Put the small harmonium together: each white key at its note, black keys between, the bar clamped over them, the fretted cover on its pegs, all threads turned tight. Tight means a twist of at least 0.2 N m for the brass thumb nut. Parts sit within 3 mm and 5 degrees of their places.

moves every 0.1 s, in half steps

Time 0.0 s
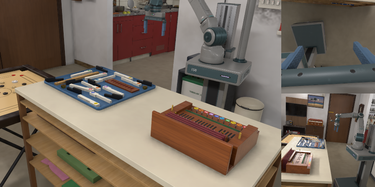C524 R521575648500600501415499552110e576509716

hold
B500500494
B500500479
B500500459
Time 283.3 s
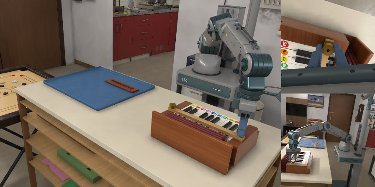C524 R589615436500600500456500410026e583542522

R501502503500594500500
R501502503500594500500
R501502503500594500500
R501500503500594500500
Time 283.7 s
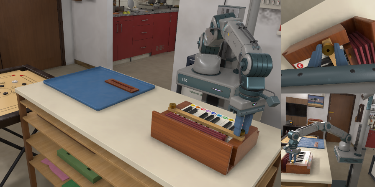C524 R589615436500600500408500460026e586541522

R502500501500594500500
R502500501500594500500
R502500501498594499500
R502500501498594499500
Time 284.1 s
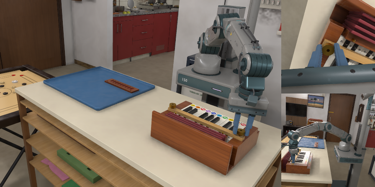C524 R589615436500600500404500529026e589541522

R502500501500594500500
R502500501500594500500
R502500501498594499500
R502500501498594499500
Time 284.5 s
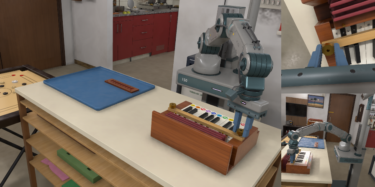C524 R589615436500600500447499585026e592540522

R502500501500594500500
R502500501500594500500
R502500501498594499500
R500498500498594499500
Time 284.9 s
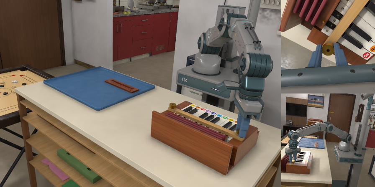C524 R589615436500600501515499599026e594540522

R500498500498594499500
R500498500500594500500
R501498498500594500500
R501500498498590499500
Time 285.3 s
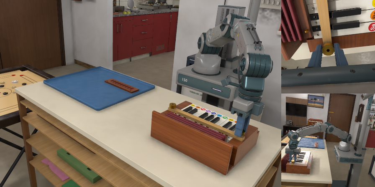C524 R589615436500600502569499572026e597542522

R501500498497576501500
R500500500499554502500
R500500500500528500500
hold
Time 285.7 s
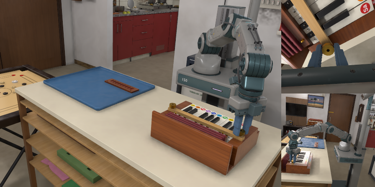C524 R589615436500600501593499537026e599542522

hold
R500500500500486500511
R500500500500468500500
R500500500500438500500
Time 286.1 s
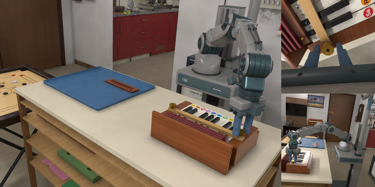C524 R589615436500600501585499552037e598542522

R500500500500410500500
R498500499501398503500
R497498501501396503500
R499498502500396500500
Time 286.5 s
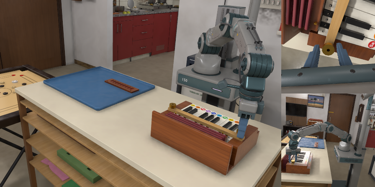C524 R589615436499600501525500597037e596541522

R500500500500398500500
R500500500502398501500
R500500500502396501500
R500500500502396501500
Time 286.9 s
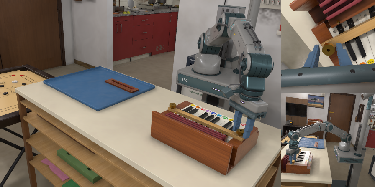C524 R589615436499600500450500587037e593540522

R499498502500396500500
R500500500500396500500
R500500500502398501500
R500500500501398503500
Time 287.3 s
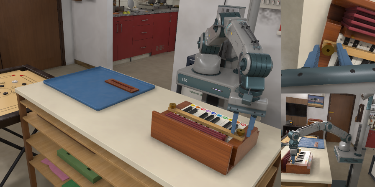C524 R589615436499600500404500527037e589540523

R500500500500396500500
R499498502502396501500
R500500500502396501500
R501500498501396503500
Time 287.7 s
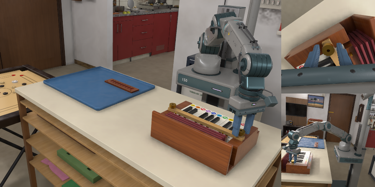C524 R589615436500600499413500451037e586540523

R499500502501396503500
R499500502502398501500
R500500500502398501500
R500500500502396501500
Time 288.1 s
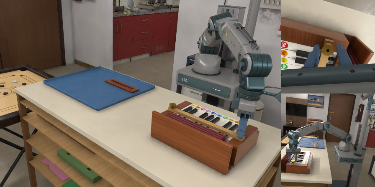C524 R589615436500600500463500407037e583541523

R502500501500396500500
R500500500500396500500
R500500500501396503500
R500500500501398503500
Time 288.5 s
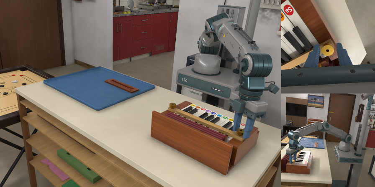C524 R589615436500600500540500408037e581542523

R499500502502400501500
R499500502500416500500
R500500500500438500500
R500498500500466500500
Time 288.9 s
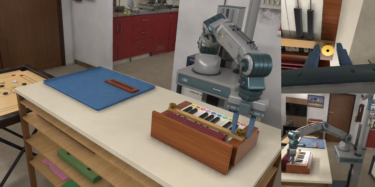C524 R589615436500600500588500452037e578543523

hold
hold
hold
R502500501500508500486
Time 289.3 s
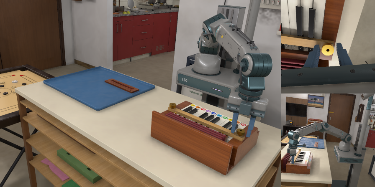C524 R589615436500600500588500452037e578543523

R502500501500520500500
R501500503500544500500
R502500501500572500500
R502500501498588499500
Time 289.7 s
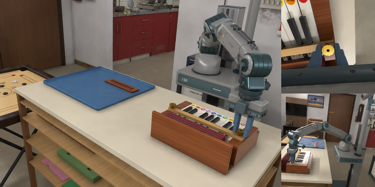C524 R589615436500600500562500422026e579543523

R502498501498594499500
R500498500499596497500
R499498502499594497500
R499498502500594500500
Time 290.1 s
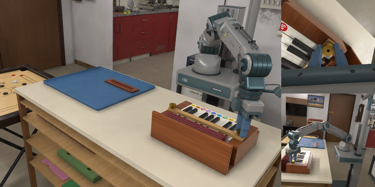C524 R589615436500600499505499400026e582541523

R499498502500594500500
R499498502500596500500
R499498502498596499500
R501498503498594499500
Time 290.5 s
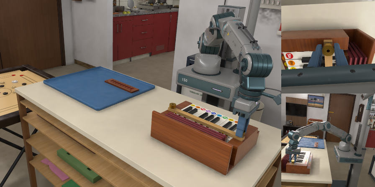C524 R589615436500600499431499427026e585540523

R501498503499594497500
R501498503501594498500
R501498503501594498500
R501498503500594500500
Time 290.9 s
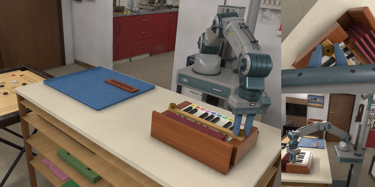C524 R589615435500600499401500490026e588540523

R501496503500594500500
R501496503499596497500
R501496503499596497500
R501496503498594499500
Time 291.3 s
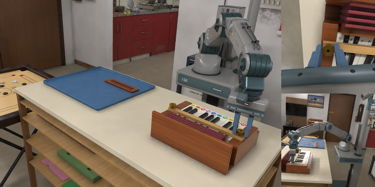C524 R589615435500600500414500550026e591540523

R502496501498594499500
R502496501499594497500
R502496501499594497500
R503496499498594499500
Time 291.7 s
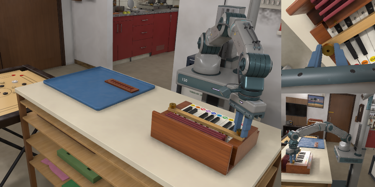C524 R588615436500600500476500597026e594540522

R503496499498594499500
R503496499498594499500
R503496499498594499500
R501496498497594498500
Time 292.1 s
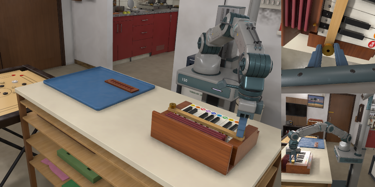C524 R588615436500600501545500589026e597540522

R501496498497596498500
R501496498498594499500
R501496498498580499500
R501496498498562499500
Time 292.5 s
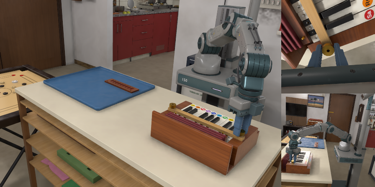C524 R589615436500600501589500545026e599541522

R501496498498536499500
hold
hold
R501496498499486502511
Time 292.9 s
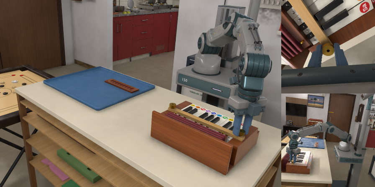C524 R589615436500600501593500536026e600541522

R501496498499466502500
R501496498500436500500
R497500501502410501500
R497502501502398501500
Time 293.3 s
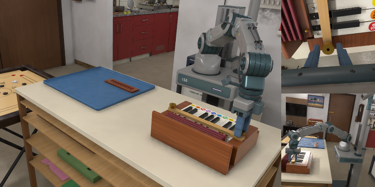C524 R589615436500600500562500578037e598541522

R500500500502396501500
R500498500499396502500
R499500502499398502500
R499500502502398501500
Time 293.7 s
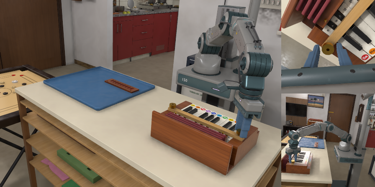C524 R589615436499600499489500599037e595539523

R500500500502396501500
R500500500502396501500
R500498500502396501500
R500500500501396503500
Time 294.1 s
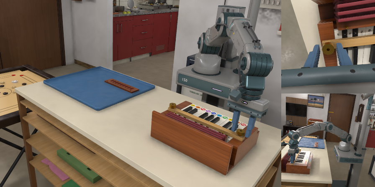C524 R589615436499600500422500563037e592539523

R500500500501396503500
R500498500502398501500
R500500500502398501500
R500500500502396501500
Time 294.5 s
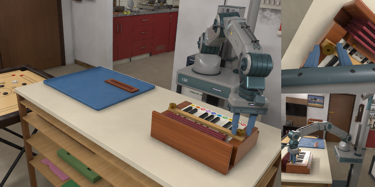C524 R589615436499600499400499500037e589539523

R500498500502396501500
R500500500502396501500
R500500500502396501500
R501500503502396501500
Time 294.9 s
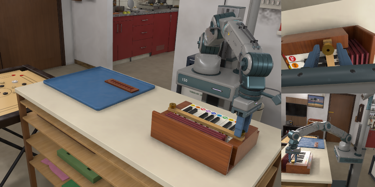C524 R589614436500600500437500423037e586540523

R501500503500398500500
R500500500500398500500
R500500500501396503500
R500500500501396503500
